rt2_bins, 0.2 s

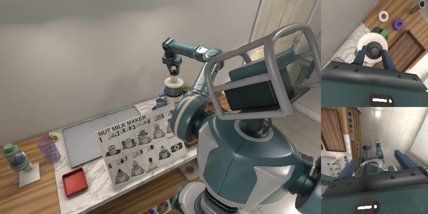R 333 -115 1419, 0 0 -100, 0 -100 0, 110. L 456 606 1159, 37 7 -93, 20 -98 1, 44. Base. Camera -435 -61 1734, 59 52 -62, 66 -75 0

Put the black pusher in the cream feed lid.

0 128 128 128 128 128 128 0 127 127 147 128 128 128 152 128 128 128
